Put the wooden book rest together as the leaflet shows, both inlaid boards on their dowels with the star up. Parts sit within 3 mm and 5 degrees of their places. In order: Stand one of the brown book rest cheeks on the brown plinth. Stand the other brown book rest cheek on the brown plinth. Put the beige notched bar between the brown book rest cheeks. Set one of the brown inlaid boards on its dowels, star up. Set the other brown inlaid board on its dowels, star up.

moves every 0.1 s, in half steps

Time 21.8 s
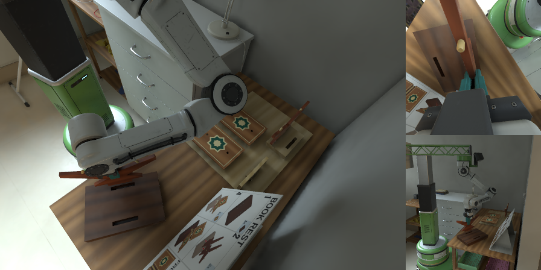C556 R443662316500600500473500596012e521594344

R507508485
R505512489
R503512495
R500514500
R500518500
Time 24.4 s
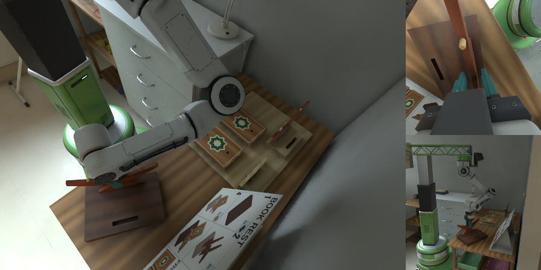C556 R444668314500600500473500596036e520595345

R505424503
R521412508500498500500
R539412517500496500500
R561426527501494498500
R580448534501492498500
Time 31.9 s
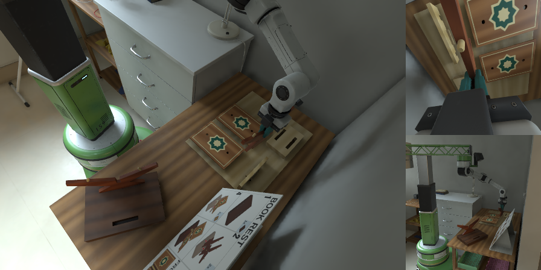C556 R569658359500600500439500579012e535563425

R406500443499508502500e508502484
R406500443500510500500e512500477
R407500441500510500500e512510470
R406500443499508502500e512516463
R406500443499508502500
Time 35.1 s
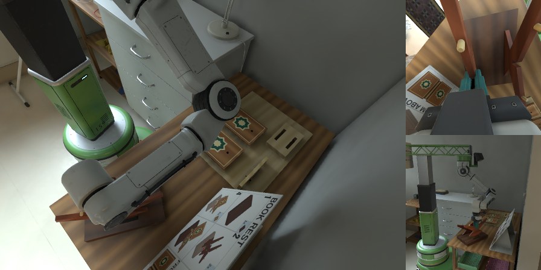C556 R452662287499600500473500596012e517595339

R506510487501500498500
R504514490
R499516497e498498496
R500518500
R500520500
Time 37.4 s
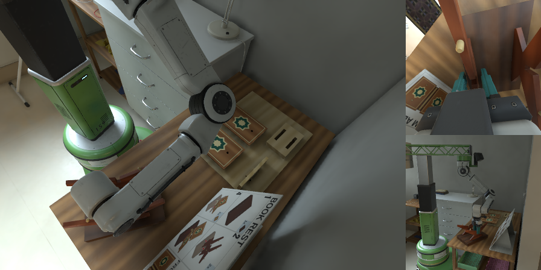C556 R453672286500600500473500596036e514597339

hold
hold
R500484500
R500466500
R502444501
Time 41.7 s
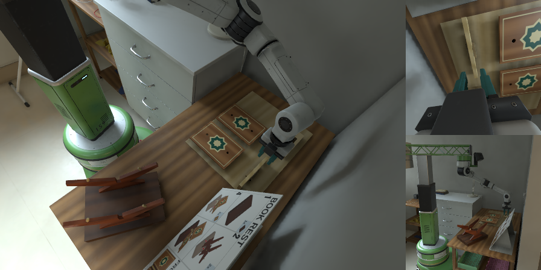C556 R572667339500600500430500571032e536578407

R491554492e494524480
R489568491e493528474
R493570493
R495562497
R498548499
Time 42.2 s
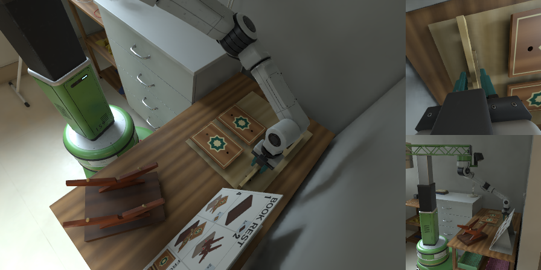C556 R570684337499600500430500571032e534586401

R500534500
R500518500
hold
hold
R500498500500500500468
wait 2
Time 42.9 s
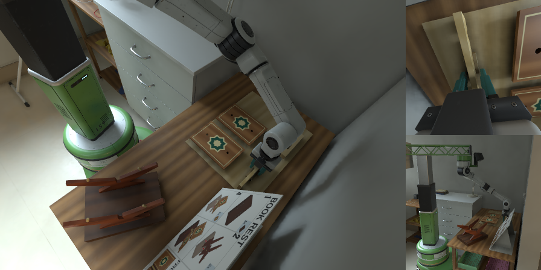C556 R570688337500600500430500571032e532589399

hold
hold
hold
hold
hold
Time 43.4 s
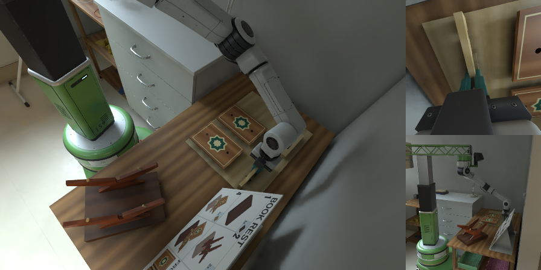C556 R570687337500600500430500571011e532589399

hold
hold
R500484500
R500466500
R500444500
R500426500
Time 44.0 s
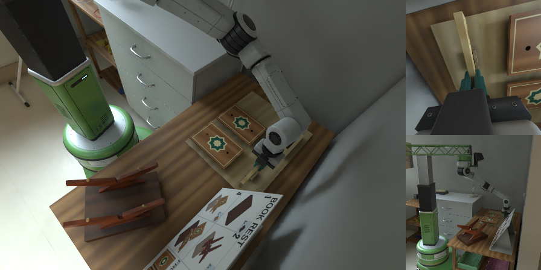C556 R570681337500600500430500571011e534586402

R500408500e520448532
R498396499
R497392501
R493394500500498500500
R477398495500494500500
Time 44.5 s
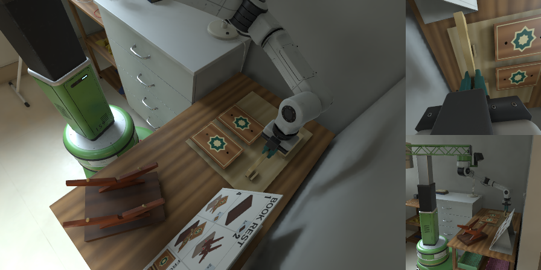C556 R569651337501600500429501571011e538572410

R458406488502490501500e510456518
R435426483501484503500e508464514
R417446478499478502500
R405470475499476502500
R398488473502476501500
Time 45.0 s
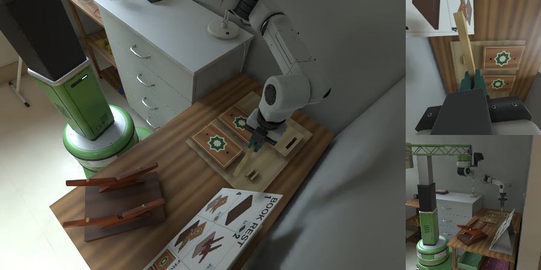C556 R549636332500600499418501557011e539566414

R394498473502476501500
R394498473499474502500
R396498474499474502500
R397500472502474501500e502528459
R395500471502474501500
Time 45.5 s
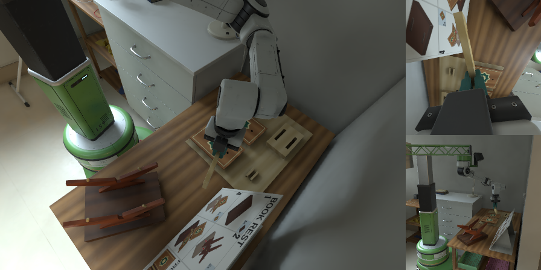C556 R521636324500600500407500536011e539573406

R396500474499474502500
R396500474499474502500
R396498474500474500500
R397498472500474500500e489542424
R397500472502476501500e496522412
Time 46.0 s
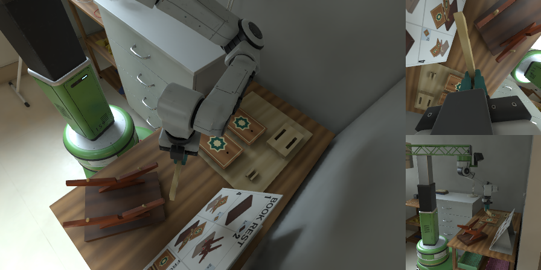C556 R493636317500600500401500512011e536585390

R396500474501476503500e499504400
R396498474499474502500e494500394
R396498474499474502500e486500387
R396500474500474500500e476498381
R398510473500474500500e462508388
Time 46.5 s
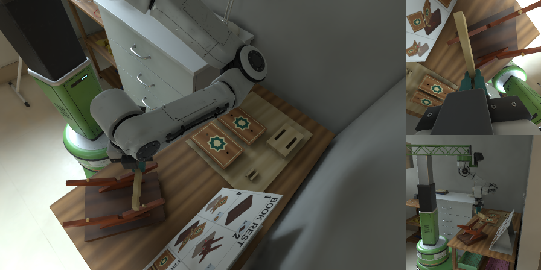C556 R465636311500600500401500489011e534586360

R401522473499476502500e453514399
R414546479499478502500e454520423
R432568483499482502500e455532455
R459576490499490502500e464536489
R482572495500496500500e477532507
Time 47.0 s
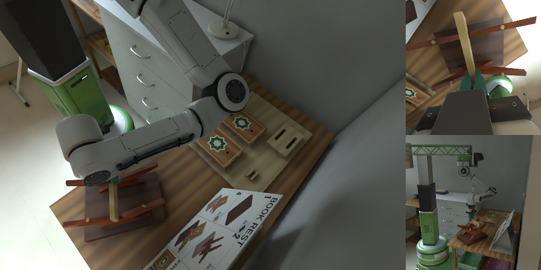C556 R447652306500600500404500474011e522592343

R494556498e488520511
R498538499e495512508
R500518500
hold
hold
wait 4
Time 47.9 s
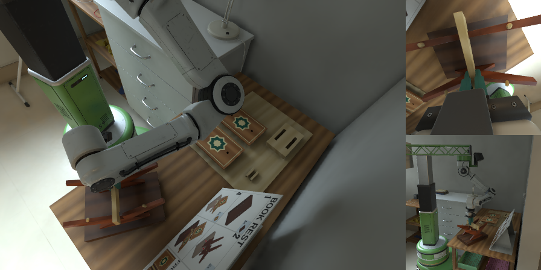C556 R446659306500600500404500474011e520596345

R500512500500498500500
R502526501
R502532501498498499500
R502530501
R502522501
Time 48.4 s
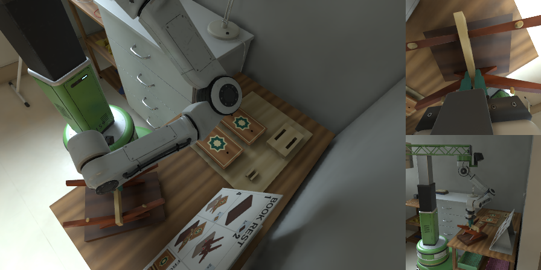C556 R447665306500600499404500472011e519598347

R502516501
R502518501
R500524500
R500522500
R500518500
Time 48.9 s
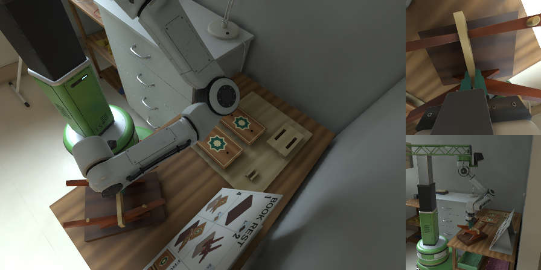C556 R447670306500600500404500472011e518599348

R500512500
hold
hold
R500502500498500499519
hold
hold
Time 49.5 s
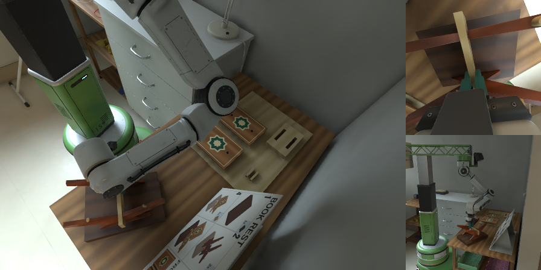C556 R447671306500600500404500472011e517600348

hold
hold
hold
hold
hold
R500486500
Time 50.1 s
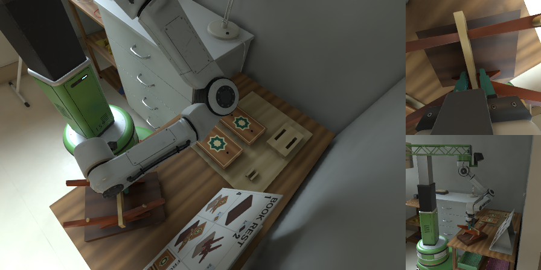C556 R447672306501600499404500472030e517600348

R500470500e507488493
R500450500e512482489
R500434500e513478487
R500418500e512476484
R500408500e513474480
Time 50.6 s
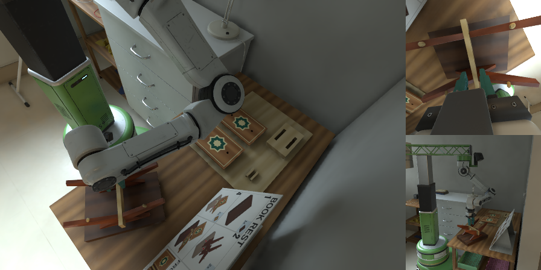C556 R447660306500600499404500472030e520595345

R500414500e509476478
R500428500e506480480
R500448500e502484485
R499466502e502490489
R500484500e502494494
